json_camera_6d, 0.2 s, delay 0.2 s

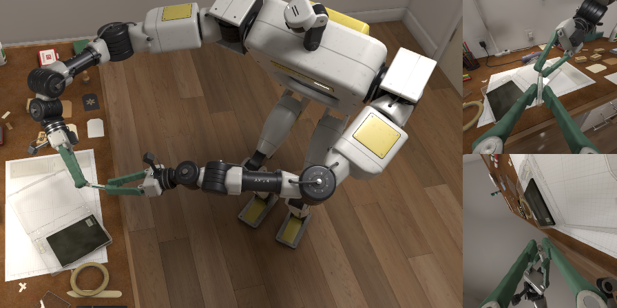R -448 85 1544, 45 89 -9, -6 13 99, 12. L -356 97 1540, -96 14 24, 12 -57 81, 11. Camera 1386, 9 -63 -77
{"right": {"position": [-0.448, 0.085, 1.544], "rotation": [-0.891, 0.439, -0.111, -0.059, 0.131, 0.990], "gripper": 0.012}, "left": {"position": [-0.356, 0.097, 1.540], "rotation": [-0.250, -0.809, -0.531, 0.115, -0.570, 0.814], "gripper": 0.011}}

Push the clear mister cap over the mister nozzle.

{"right": {"position": [-0.438, 0.087, 1.545], "rotation": [-0.887, 0.448, -0.113, -0.059, 0.132, 0.989], "gripper": 0.000}, "left": {"position": [-0.359, 0.097, 1.539], "rotation": [-0.248, -0.809, -0.533, 0.113, -0.570, 0.814], "gripper": 0.000}}
